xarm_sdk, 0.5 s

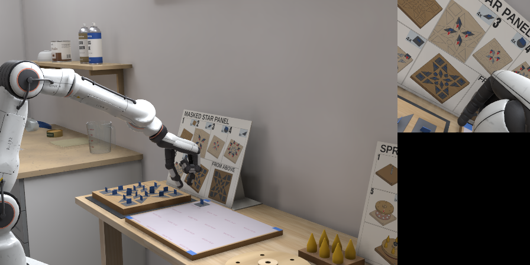R 699 -138 79, 9 -3 -99, 89 -44 10, 3, tips 21 49 177, 22 85 178, 9 62 104, -14 56 92, -30 55 84. Base. Camera -714 -1311 563, 78 61 -17, 61 -79 -3
arm.set_servo_cartesian([699.0, -137.8, 79.0, 174.3, -0.6, 64.0])
arm.set_gripper_position(21)
arm.move_thumb(21.4, 48.7, 176.8)
arm.move_index(22.1, 84.6, 178.5)
arm.move_middle(9.2, 62.1, 104.4)
arm.move_ring(-13.8, 55.8, 92.3)
arm.move_little(-30.5, 55.4, 84.0)
base.move(0.0, 0.0, 0.0)

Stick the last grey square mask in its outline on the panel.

arm.set_servo_cartesian([688.1, -211.1, 58.4, 173.9, -0.7, 64.0])
arm.move_thumb(21.2, 48.8, 176.8)
arm.move_index(21.7, 84.5, 178.4)
arm.move_middle(9.2, 62.1, 105.9)
arm.move_ring(-13.8, 56.7, 93.8)
arm.move_little(-30.1, 55.4, 84.0)
